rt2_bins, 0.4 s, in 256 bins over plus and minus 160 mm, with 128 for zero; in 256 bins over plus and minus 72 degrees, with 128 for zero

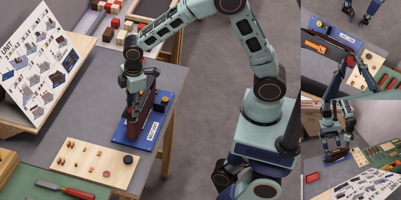R 479 107 166, 0 0 -100, -67 74 0, 34. Base. Camera 96 1234 1400, 19 -68 -71, -95 -30 3

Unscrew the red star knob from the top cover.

0 128 128 128 128 128 219 215 128 128 128
